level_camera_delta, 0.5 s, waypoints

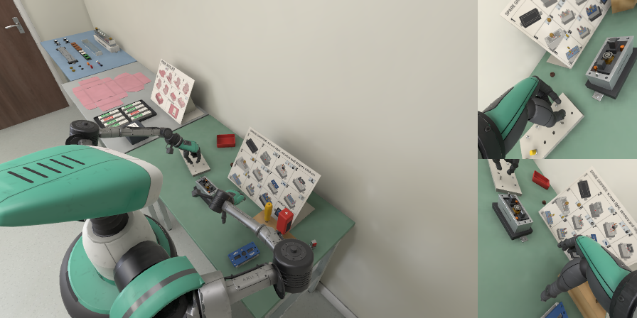R -47 902 631, 0 100 0, 37 0 93, 96, tips 15 -12 123, 21 106 124, 4 106 125, -13 107 122, -28 104 102. L -237 944 953, 3 100 1, -98 3 -18, 5, tips 15 -32 124, 16 -61 126, 7 -43 74, -10 -40 65, -21 -39 59. Base. Camera 1036, -1 70 72, 100 1 0

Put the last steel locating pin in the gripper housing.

R500500499t500500500i500500500r500500500 L482532540500500503499t500500500i500500500m500501500r500500499l500500499 B500500500
